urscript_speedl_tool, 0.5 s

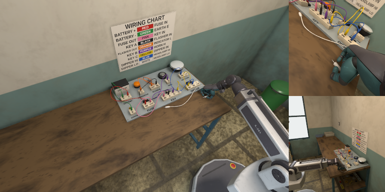R 429 842 692, -11 98 -18, -70 6 71, 4, tips 18 31 104, 18 65 105, 7 36 84, -9 31 78, -18 32 69. Base. Camera 841, -2 76 65, 100 3 0

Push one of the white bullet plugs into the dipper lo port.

speedl(in_tool([0.003, 0.000, -0.001, 0.04, 0.38, 0.01]), a=5)
rq_move(243)
set_thumb([0.000, 0.000, 0.000])
set_index([0.000, 0.000, 0.000])
set_middle([0.000, 0.001, 0.003])
set_ring([0.000, 0.000, 0.000])
set_little([0.000, 0.000, 0.000])
set_base([0.000, 0.000, 0.000])
